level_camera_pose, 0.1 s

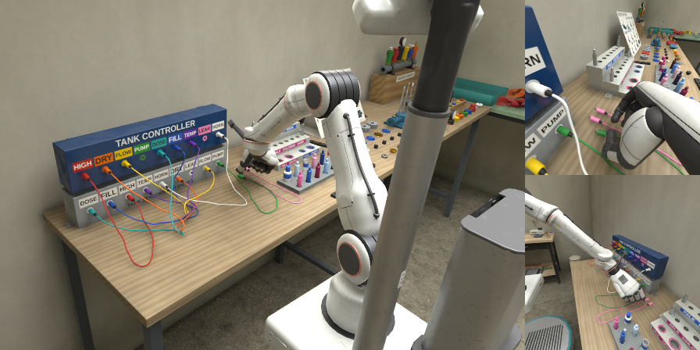R -24 697 1373, -41 85 32, 62 1 78, 5, tips 24 47 155, 25 86 157, 9 61 105, -14 57 94, -31 55 84. Base. Camera 746, 3 46 89, 100 -6 0
R494674593459585532562501578005t500500500i500500500m500500500r500500500l500500500 B500500500

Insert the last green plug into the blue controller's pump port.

R499678593459586530559500580005i500499500r500501500l501500500
